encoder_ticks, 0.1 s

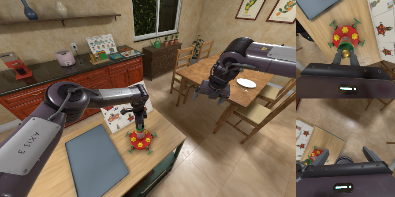R joints 133 52 -131 100 -74 8 155, 549 -342 413, 27 -12 -96, -39 -92 0, 110. L joints 94 -2 -126 57 -60 23 66, 573 15 195, 0 -1 -100, 100 4 0, 25. Torso joints 906. Base. Camera 140 -8 805, 75 -5 -66, -7 -100 0
3567,2644,561,3182,1208,2141,3814,110,3121,2023,611,2698,1368,2308,2805,25,906,0,0,2048

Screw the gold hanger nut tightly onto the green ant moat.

3568,2642,561,3181,1206,2143,3813,110,3125,2017,598,2699,1376,2319,2494,19,905,0,0,2048
